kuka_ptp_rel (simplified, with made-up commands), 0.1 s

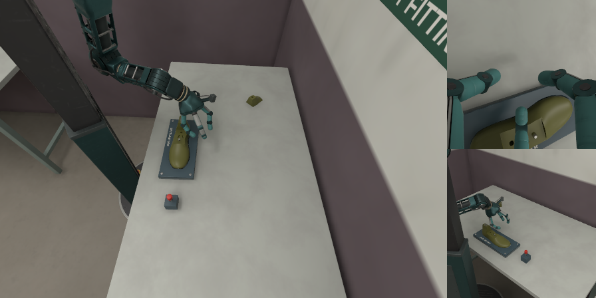R joints 68 -26 129 34 -72 85, 219 -241 89, 7 -52 -85, -97 -22 6, 60, tips 0 -40 153, 29 17 153, -36 21 152. Torso joints 811. Base. Camera -30 -694 724, 35 45 -82, 82 -57 4

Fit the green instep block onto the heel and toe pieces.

PTP_REL {A1 -2.53, A2 2.30, A3 -2.45, A4 3.36, A5 -0.94, A6 -2.49}
GRIP(47.1)
SET_thumb({thumb_x 0.0, thumb_y -3.9, thumb_z -1.0})
SET_index({index_x -5.1, index_y -2.2, index_z -2.0})
SET_middle({middle_x -1.4, middle_y 1.5, middle_z -1.0})
